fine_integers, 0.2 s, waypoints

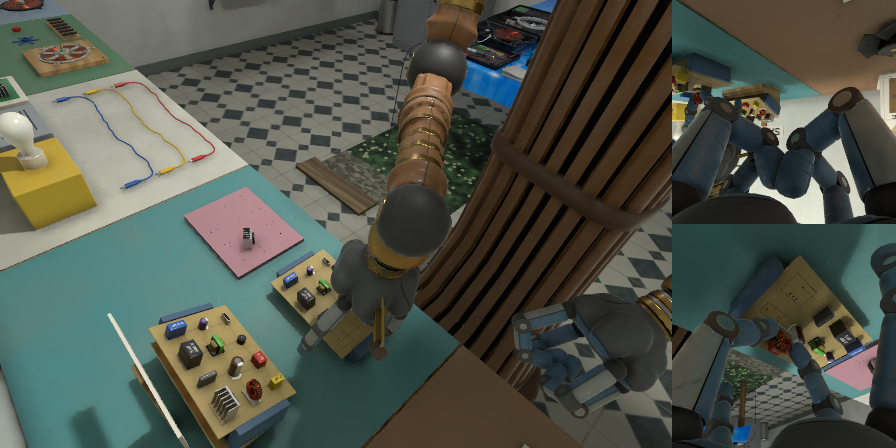R 494 36 85, -4 -26 -96, 17 -95 25, 23, tips 0 -22 179, 116 0 177, 0 21 179, -116 0 177. L 397 275 138, 73 -26 -63, -18 82 -54, 2, tips 0 9 97, 5 -5 106, 0 -13 125, -9 4 118. Base. Camera 756 315 652, -42 -58 -70, -84 53 6
49417,3650,8488,28692,2456,-860,2302,0,-2195,17862,11603,-18,17693,14,2067,17872,-11622,27,17680,39749,27452,13758,-5036,22693,-5832,155,0,854,9688,543,-452,10579,0,-1261,12473,-943,366,11785,0,0,0

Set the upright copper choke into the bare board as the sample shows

49382,4537,6921,28812,2489,-910,803,0,-1430,17477,11633,-17,17654,4,890,17293,-11648,27,17708,39736,27413,13773,-5020,22683,-5824,78,0,1254,16588,1043,-152,2678,100,-1061,2673,-1343,-234,2285,6,6,0
